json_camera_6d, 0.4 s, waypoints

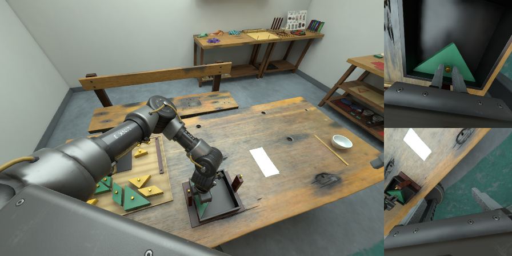R 549 106 360, 0 67 74, 96 20 -18, 110. L 44 320 669, 0 67 74, 26 72 -65, 21. Base. Head 16 48. Camera 1548, 0 -67 -74
{"right": {"position": [0.549, 0.106, 0.360], "rotation": [0.275, -0.714, 0.644, 0.961, 0.204, -0.184], "gripper": 0.110}, "left": {"position": [0.044, 0.320, 0.669], "rotation": [0.967, -0.190, 0.171, 0.256, 0.717, -0.649], "gripper": 0.021}, "base": [0.000, 0.000, 0.000], "head": [0.278, 0.837]}

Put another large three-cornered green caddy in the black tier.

{"right": {"position": [0.548, 0.106, 0.360], "rotation": [0.275, -0.714, 0.644, 0.961, 0.204, -0.184], "gripper": 0.110}, "left": {"position": [0.037, 0.258, 0.607], "rotation": [0.967, -0.191, 0.171, 0.256, 0.716, -0.649], "gripper": 0.028}, "base": [0.000, 0.000, 0.000], "head": [0.278, 0.837]}
